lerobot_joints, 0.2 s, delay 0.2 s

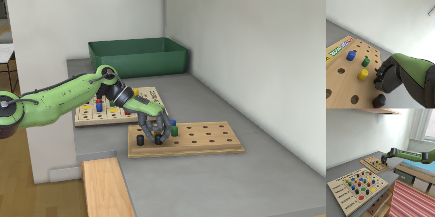R joints 9 43 89 -73 62, 511 -543 846, 12 -20 -97, 51 -83 23, 15, tips 15 31 124, 24 62 125, 6 62 125, -10 40 63. Torso joints 680. Base. Camera -211 -1211 1299, 70 63 -35, 66 -75 -1
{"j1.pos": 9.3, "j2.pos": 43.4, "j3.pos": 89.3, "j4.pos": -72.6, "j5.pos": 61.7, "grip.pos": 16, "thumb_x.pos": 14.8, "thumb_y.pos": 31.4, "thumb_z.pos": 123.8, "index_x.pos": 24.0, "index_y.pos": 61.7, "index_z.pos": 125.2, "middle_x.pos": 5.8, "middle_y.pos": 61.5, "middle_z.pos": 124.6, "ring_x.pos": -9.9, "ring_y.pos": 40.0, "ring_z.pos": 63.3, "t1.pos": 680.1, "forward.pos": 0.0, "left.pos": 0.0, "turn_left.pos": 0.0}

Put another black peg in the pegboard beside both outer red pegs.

{"j1.pos": 12.2, "j2.pos": 44.1, "j3.pos": 92.2, "j4.pos": -80.0, "j5.pos": 62.2, "grip.pos": 0, "thumb_x.pos": 15.8, "thumb_y.pos": 41.4, "thumb_z.pos": 121.8, "index_x.pos": 23.0, "index_y.pos": 54.5, "index_z.pos": 123.4, "middle_x.pos": 5.6, "middle_y.pos": 57.3, "middle_z.pos": 123.6, "ring_x.pos": -9.9, "ring_y.pos": 40.1, "ring_z.pos": 58.6, "t1.pos": 680.1, "forward.pos": 0.0, "left.pos": 0.0, "turn_left.pos": 0.0}
